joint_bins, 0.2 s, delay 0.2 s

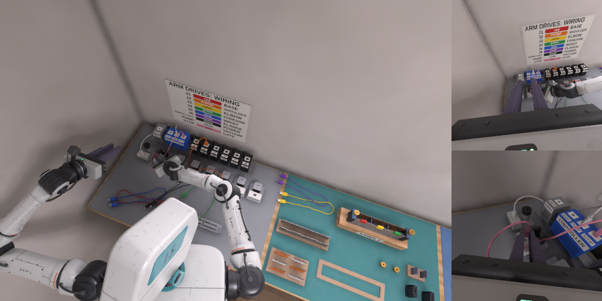R joints 87 -9 -121 56 -135 21 72, 657 188 80, 63 52 -58, 64 -77 0, 11. L joints 127 78 -90 123 -90 65 31, 498 264 435, 78 -30 -55, -36 -93 1, 21. Torso joints 388. Base. Camera 4 -145 1274, 51 -2 -86, 1 -100 3

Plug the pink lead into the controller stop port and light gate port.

125 128 128 125 125 127 128 0 128 128 128 128 128 128 128 42 128 128 128 128
